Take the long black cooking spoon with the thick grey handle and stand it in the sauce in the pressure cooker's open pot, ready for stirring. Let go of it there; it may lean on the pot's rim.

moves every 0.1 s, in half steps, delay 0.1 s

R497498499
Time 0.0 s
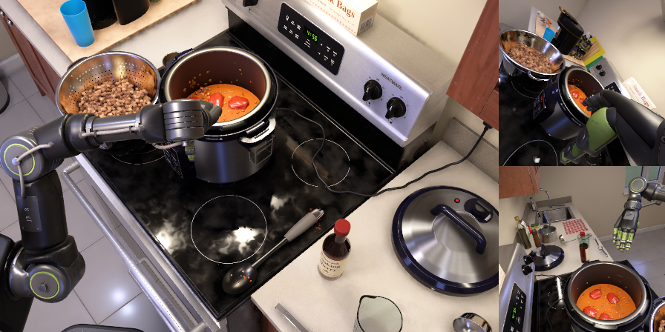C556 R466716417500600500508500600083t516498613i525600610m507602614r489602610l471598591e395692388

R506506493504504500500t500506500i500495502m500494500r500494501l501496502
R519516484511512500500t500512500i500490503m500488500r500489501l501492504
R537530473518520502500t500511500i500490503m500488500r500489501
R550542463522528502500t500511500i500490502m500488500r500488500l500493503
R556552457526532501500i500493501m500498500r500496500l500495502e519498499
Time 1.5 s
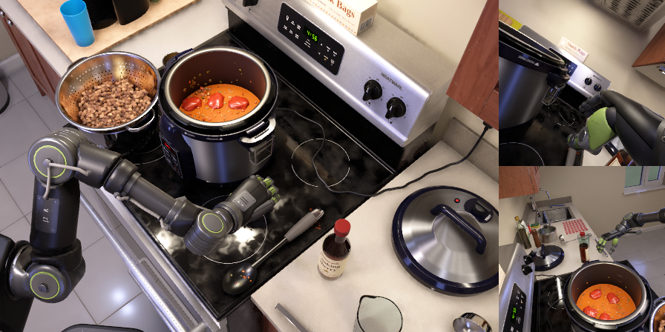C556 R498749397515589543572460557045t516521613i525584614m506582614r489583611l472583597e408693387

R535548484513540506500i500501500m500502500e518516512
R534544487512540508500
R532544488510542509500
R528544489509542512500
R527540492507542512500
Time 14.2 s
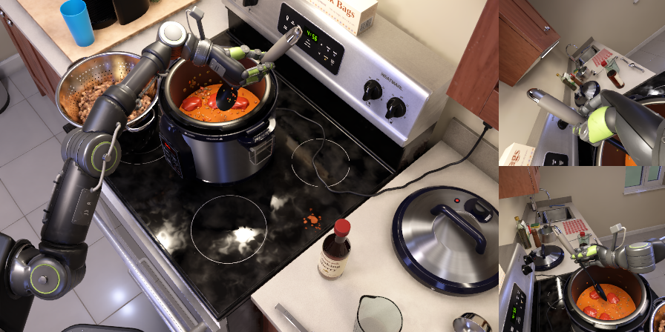C556 R503710463587518546539534414011t516537613i525569614m505561615r489561611l472564600e415708399

R473546508493500509500r500496499
R473550508492500512500
R477550507492500512500t504529484m501483491r500500499l501500500
R478550504494500513500
R481550501494500513500r500499500l500499500
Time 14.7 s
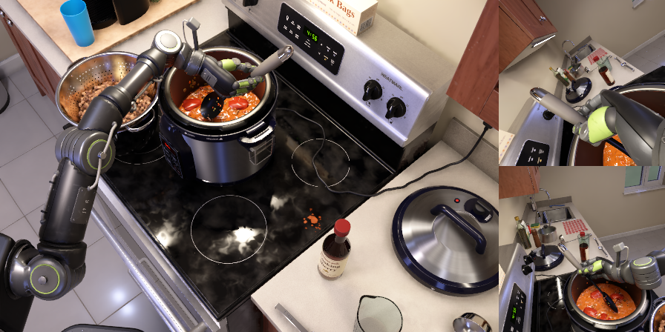C556 R497723465584529545536532412010t516538612i524570614m505560614r489559610l472564600e412708400

R486542501496500512500
R489532500497500510500
R491518499498500505500
Rt504528485i499485497r500501500l499499500
hold
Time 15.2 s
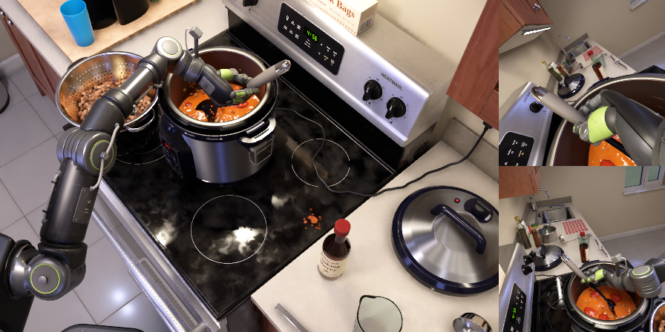C556 R495732466582536544534532411009t517539612i524570614m505559614r489558611l472563600e413710401

hold
Rt503527486r500499500l500501500
hold
R496498500
Rt501518492i500490498m501489495l499500500
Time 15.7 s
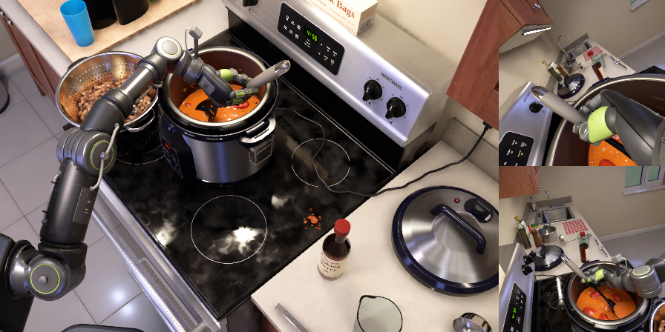C556 R495732466582536544534532411009t517539612i523570614m505558614r489559611l472564600e413710401

Rt500504499i500498500m500497499r500501500
Rt500499500i500501500m499501500l500501500
Rt500499500i500502500m499501500r500502500l500502500
Rt500499499i500502500m500502499r500503500l500503500
Rt500498499i500503500m500502499r500504500l499504500
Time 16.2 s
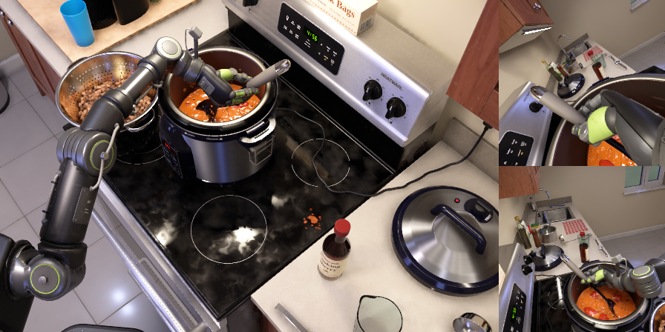C556 R495732466582536544534532411013t517536612i524571614m505560614r489560611l472564600e413710401

Rt500492500i500508500m500511500r500510500l499510500
Rt499485501i500516499m500518500r500516501l500514499
Rt499486501i501516499m501515501r500513501
Ri501509499m502511500r500511500
Ri501502500l500505499
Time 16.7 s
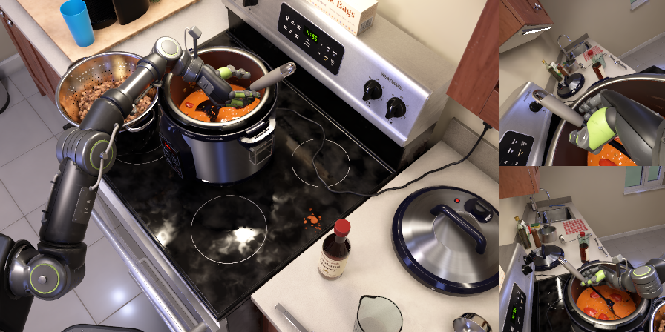C556 R494732466582536545534532412042t516523613i524585613m505577614r489576611l472577599e412710401

Ri501497500m501502500
R497494497t500495500i500501500m500504500r500505500l499506498
R492484490497500503500t500491500i500506499m500508500r500509500l500507498
R488470485494500507500i500505499
R481454484492498507500l499506498
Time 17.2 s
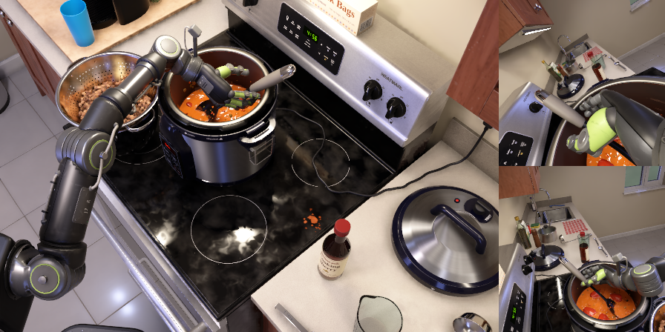C556 R494731465581538544533531411056t516515613i525588613m507586614r489586611l472584597e412709401

R475440484493496509500l499503499
R468428489493494509500i500502500
R465422492493492509500
R466422494494490507500
R467424493496490506500
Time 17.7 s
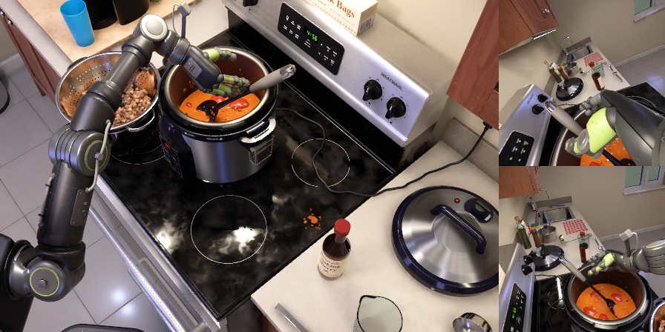C556 R487715463576547545536528411060t516512613i525588613m507589614r489589611l472587596e412704397

R472438494497492503500
R478456493
R490478495
hold
hold
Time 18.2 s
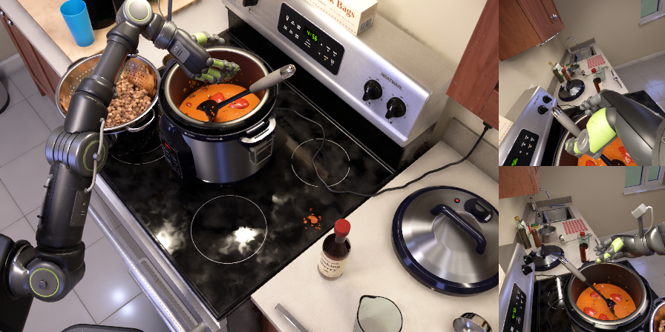C556 R482703462572550548539527412061t516512613i525589613m507589614r489589611l472587596e411702396

hold
hold
hold
hold
R495498498
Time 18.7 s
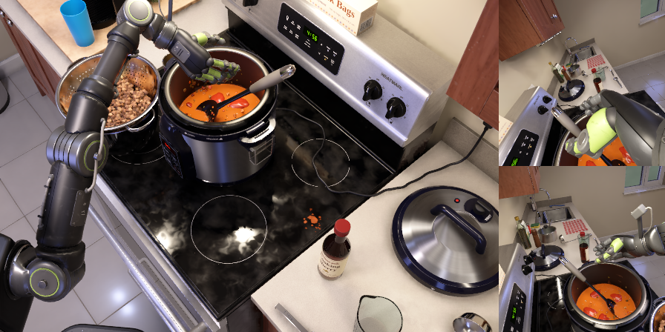C556 R482704462573550547539527412061t516512613i525589613m507589614r489589611l472587596e411702396

hold
hold
hold
hold
hold
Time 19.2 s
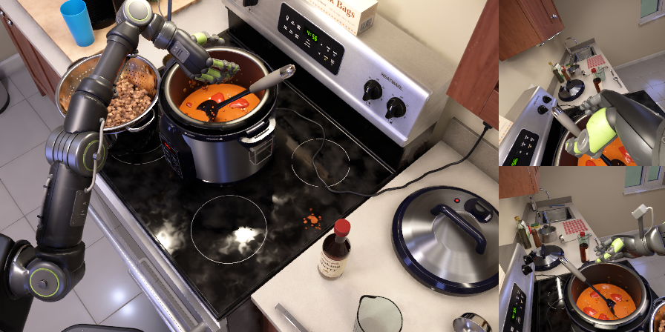C556 R482704462573550548539527412061t516512613i525589613m507589614r489589611l472587596e411702396

hold
hold
hold
hold
hold
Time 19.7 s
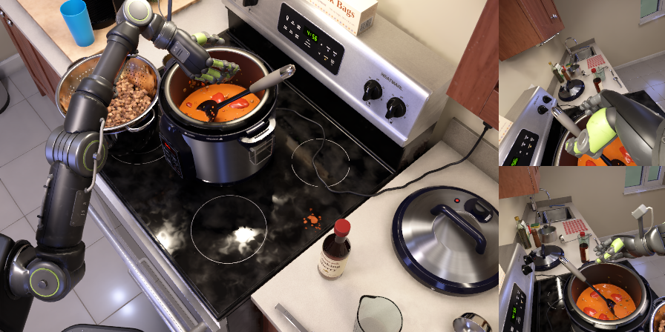C556 R482704462573550547539527412061t516512613i525589613m507589614r489589611l472587596e411702396

hold
hold
hold
hold
hold
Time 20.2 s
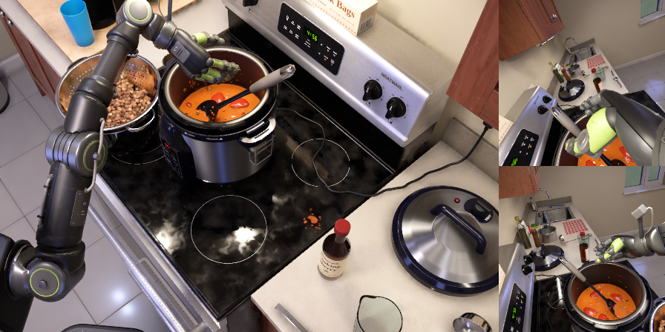C556 R482704462573550547539527412061t516512613i525589613m507589614r489589611l472587596e411702396

hold
hold
hold
hold
hold
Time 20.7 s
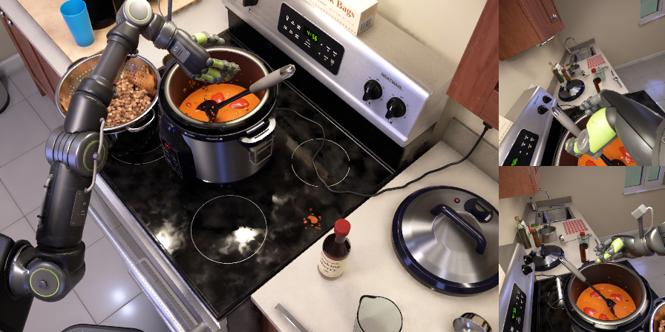C556 R482704462573550547539527412061t516512613i525589613m507589614r489589611l472587596e411702396

hold
hold
hold
hold
hold
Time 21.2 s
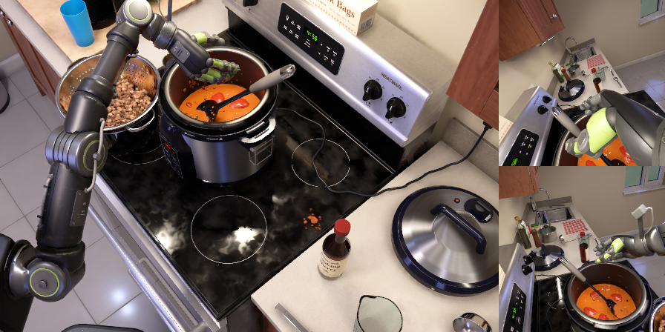C556 R482704462573550547539527412061t516512613i525589613m507589614r489589611l472587596e411702396

hold
hold
hold
hold
hold
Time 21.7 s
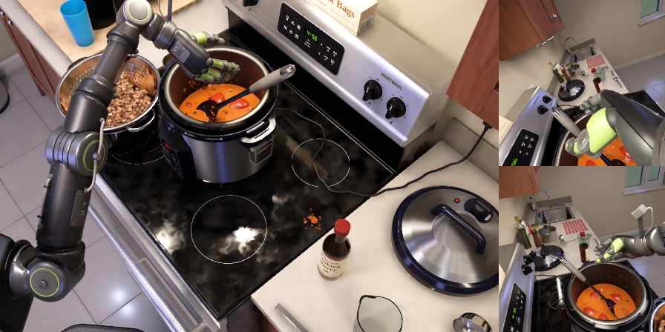C556 R482704462573550547539527412061t516512613i525589613m507589614r489589611l472587596e411702396

hold
hold
hold
hold
hold
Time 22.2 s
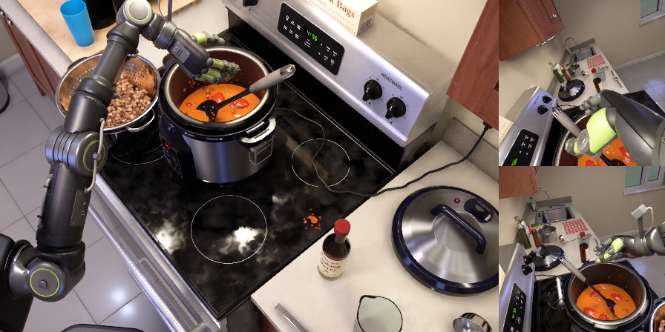C556 R482704462573550547539527412061t516512613i525589613m507589614r489589611l472587596e411702396

hold
hold
hold
hold
hold
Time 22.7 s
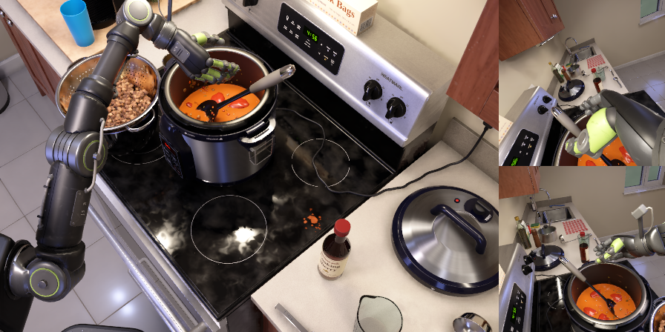C556 R482704462573550547539527412061t516512613i525589613m507589614r489589611l472587596e411702396

hold
R500518494502498506500t500506500i500496500m500495500r500494500l500496501e486482486
R502540489506498510500l500495502e484466474
R504560481510498515500i500498500m500495500r500494500e488460464
R505574481512496521500t500504501i500496501m500496501
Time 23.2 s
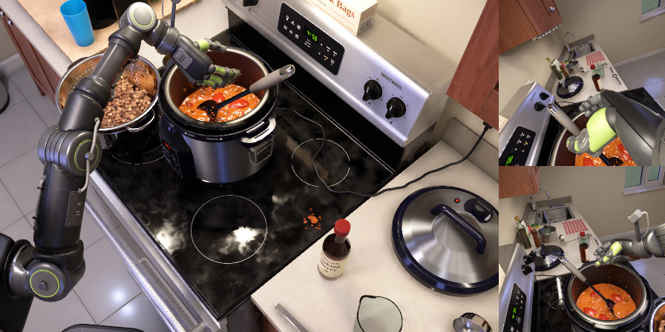C556 R482709461570552550538531413052t516516613i525585613m507585614r489584611l472582597e409699394

R509582486511496524500t501504500i500504500m500499500r500499500l500501500e521476466
R515584494511496524500t502516497i500497500m500496499r500499500l501500500e534490476
R521580509510498520500t500501500i500499500m500499500l500499500e539508496
R527572520508498514500i500497500l500499500e537524511
R527556526505498509500t499493501i500501500e532532522
